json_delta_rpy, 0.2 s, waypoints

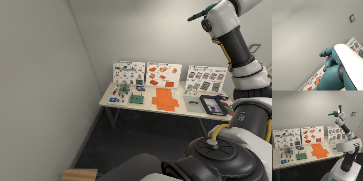R 425 -570 737, 92 -3 -40, -2 -100 5, 72, tips 15 -12 123, 15 106 124, 6 44 75, -10 40 66, -21 39 60. Base. Head -27 42. Camera 64 -44 775, 66 -33 -68, -45 -89 0

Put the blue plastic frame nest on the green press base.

{"arm": {"position": {"x": 46.1, "y": 19.3, "z": -62.1}, "rotation": {"roll": -3.4, "pitch": 6.0, "yaw": 5.8}, "thumb": {"thumb_x": -0.2, "thumb_y": 0.3, "thumb_z": 0.1}, "index": {"index_x": 0.3, "index_y": 0.1, "index_z": 0.5}, "middle": {"middle_x": -0.3, "middle_y": -0.7, "middle_z": 0.3}, "ring": {"ring_x": 0.0, "ring_y": 0.1, "ring_z": -0.2}, "little": {"little_x": 0.8, "little_y": -0.4, "little_z": 0.7}}}
